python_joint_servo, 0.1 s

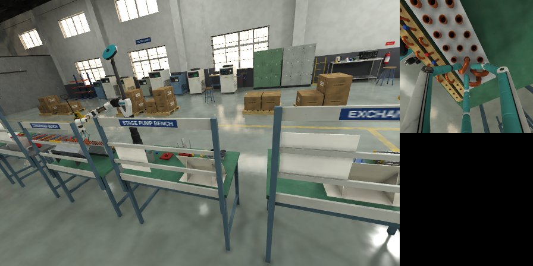R joints 62 56 -67 98 74 -91 99, 582 -361 183, 0 0 -100, 49 -87 0, 26, tips 0 -20 199, 17 10 199, -17 10 199. Torso joints 443. Base. Camera 2020 2133 1079, -83 -37 -41, -35 93 -13
arm.servo_j([1.086, 0.970, -1.175, 1.708, 1.292, -1.591, 1.736])
arm.gripper.move(0.026)
arm.move_thumb(0.000, -0.020, 0.199)
arm.move_index(0.017, 0.010, 0.199)
arm.move_middle(-0.017, 0.010, 0.199)
torso.move(0.443)
base.move(0.000, 0.000, 0.000)

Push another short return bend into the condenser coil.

arm.servo_j([1.104, 0.988, -1.161, 1.738, 1.314, -1.621, 1.720])
arm.gripper.move(0.034)
arm.move_thumb(0.000, -0.025, 0.199)
arm.move_index(0.021, 0.012, 0.199)
arm.move_middle(-0.022, 0.012, 0.199)
